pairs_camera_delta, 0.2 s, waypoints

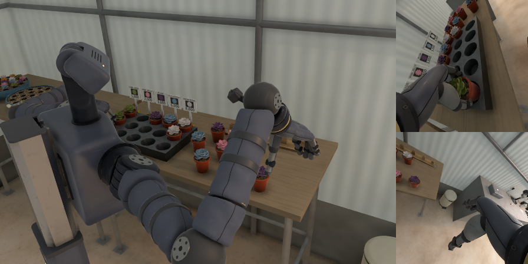R 210 68 845, 6 87 49, 80 -33 50, 96, tips 15 -12 123, 21 106 124, 4 106 125, -13 107 122, -28 104 102. L -457 -43 1742, 12 78 62, -99 3 15, 58, tips 15 -10 125, 24 -81 126, 6 -83 125, -10 -44 56, -22 -42 51. Base. Camera 875, -6 -87 -49

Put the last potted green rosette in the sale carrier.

R: position x=+0 y=+0 z=-1 thumb thumb_x=+0 thumb_y=+0 thumb_z=+0 | L: position x=+1 y=+17 z=+10 rotation rx=+0.2 ry=+0.0 rz=-0.1 grip=-14 thumb thumb_x=-2 thumb_y=-11 thumb_z=-1 index index_x=+0 index_y=+5 index_z=-1 middle middle_x=+0 middle_y=+6 middle_z=-1 ring ring_x=+0 ring_y=+0 ring_z=+0 little little_x=+0 little_y=+0 little_z=+0 | base forward=+0 left=+0 turn_left=+0.0
